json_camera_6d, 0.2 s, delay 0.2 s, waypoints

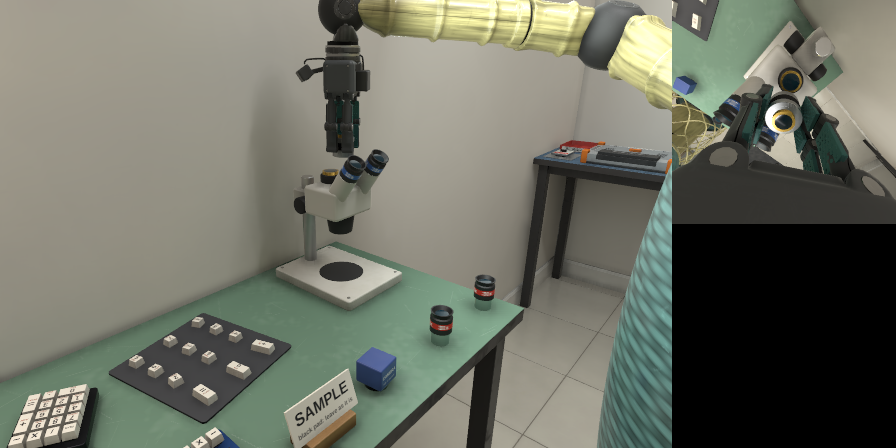R 14 -161 895, 1 93 36, 25 -35 90, 39. Camera 465, -2 -94 -35
{"arm": {"position": [0.014, -0.161, 0.895], "rotation": [-0.968, -0.084, 0.238, 0.252, -0.351, 0.902], "gripper": 0.039}}

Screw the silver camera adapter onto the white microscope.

{"arm": {"position": [-0.012, -0.136, 0.915], "rotation": [-0.965, -0.088, 0.247, 0.262, -0.351, 0.899], "gripper": 0.026}}
